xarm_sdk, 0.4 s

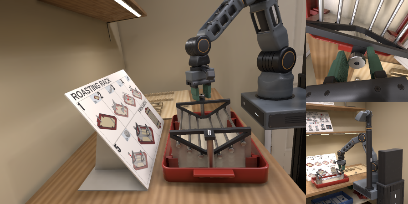R 416 198 129, 0 0 -100, 91 42 0, 38. Base. Camera 486 909 332, 17 -95 -28, -98 -13 -14
arm.set_servo_cartesian([416.4, 198.0, 129.4, -179.9, -0.2, 114.5])
arm.set_gripper_position(348)
base.move(0.0, 0.0, 0.0)

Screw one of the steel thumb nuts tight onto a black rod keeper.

arm.set_servo_cartesian([416.4, 198.1, 129.3, -180.0, 0.0, 153.7])
